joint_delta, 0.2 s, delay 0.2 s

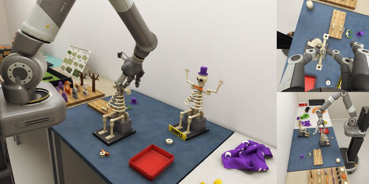R joints 21 25 21 115 6 63 -55, 498 105 270, -15 46 -88, 94 35 3, 19, tips 0 -23 176, 30 95 176, 0 19 178, -30 102 174. Torso joints 834. Base. Camera -13 -755 636, 54 76 -37, 82 -56 5

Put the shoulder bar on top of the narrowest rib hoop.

R500506499503504487500485t500506498i500500500m500489496r500505496
